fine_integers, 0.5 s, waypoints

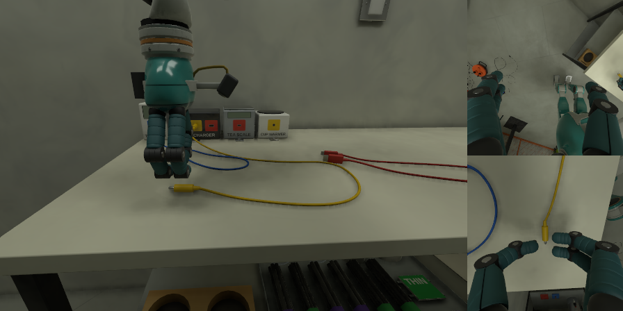R 429 -138 35, -1 -1 -100, -84 55 0, 19, tips 0 -18 129, 12 18 131, -12 17 131. L 521 314 336, 0 0 -100, 0 -100 0, 126, tips 0 75 145, 12 -74 147, -12 -74 147. Base. Head -34 20. Camera 168 -52 152, 78 -53 -34, -56 -83 0
42866,-13807,3482,14869,-27588,29,1852,0,-1821,12940,1152,1759,13058,-1151,1722,13052,52100,31447,33605,31413,-1,5,12610,0,7514,14544,1151,-7406,14654,-1152,-7407,14654,0,0,0,-6003,3434

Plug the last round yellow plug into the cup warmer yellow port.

42244,-14702,408,14571,-27739,14,1822,0,-1827,12931,1151,1770,13050,-1151,1733,13044,52103,31430,33610,31416,-3,6,12610,0,7514,14544,1151,-7406,14654,-1152,-7406,14654,15,-10,0,-5996,3434
